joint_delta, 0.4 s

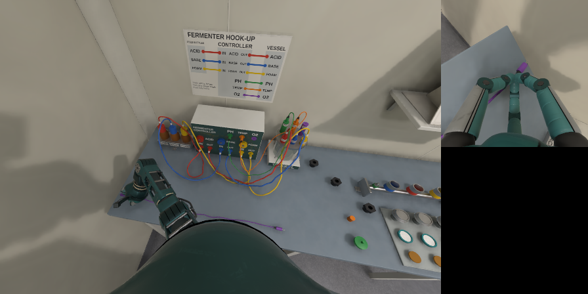R joints -38 31 59 37 -99 9, 413 425 55, 13 66 -74, 92 20 34, 0, tips 0 -8 153, 6 3 153, -7 4 153. Torso joints 777. Base. Camera 106 0 815, 61 -1 -79, -1 -100 0

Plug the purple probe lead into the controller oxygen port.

R501495527503482513501t500512494i486492491m515491491 B500500500
